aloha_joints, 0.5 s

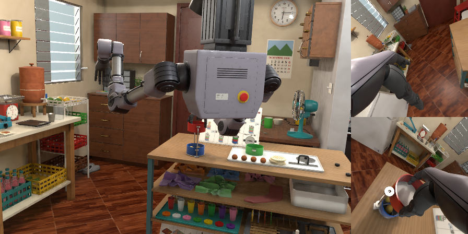R joints 36 -9 90 16 -98 -35, 609 -135 973, -1 0 -100, 71 71 -1, 89, tips 13 5 126, 25 93 125, 5 126 121, -11 40 66, -27 37 60. L joints 57 26 95 27 -115 3, 592 425 1214, 0 0 -100, -100 0 0, 96, tips 15 12 123, 26 -105 124, 5 -106 125, -16 -106 122, -40 -102 103. Torso joints 789. Base. Camera -1178 521 1357, 95 -27 -18, -26 -96 4
[0.994, 0.461, 1.662, 0.478, -2.000, 0.044, 1.00, 0.015, 0.012, 0.123, 0.026, -0.105, 0.124, 0.005, -0.106, 0.125, -0.016, -0.106, 0.122, -0.040, -0.102, 0.103, 0.630, -0.159, 1.567, 0.285, -1.705, -0.610, 0.93, 0.013, 0.005, 0.126, 0.025, 0.093, 0.125, 0.005, 0.126, 0.121, -0.011, 0.040, 0.066, -0.027, 0.037, 0.060, 0.789, 0.000, 0.000, 0.000]

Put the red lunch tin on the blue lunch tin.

[0.994, 0.461, 1.661, 0.478, -2.000, 0.044, 1.00, 0.015, 0.012, 0.123, 0.026, -0.105, 0.124, 0.005, -0.106, 0.125, -0.016, -0.106, 0.122, -0.040, -0.102, 0.103, 0.616, -0.159, 1.555, 0.284, -1.679, -0.620, 0.78, 0.013, 0.022, 0.126, 0.024, 0.093, 0.125, 0.005, 0.111, 0.126, -0.011, 0.040, 0.067, -0.027, 0.037, 0.060, 0.789, 0.000, 0.000, 0.000]
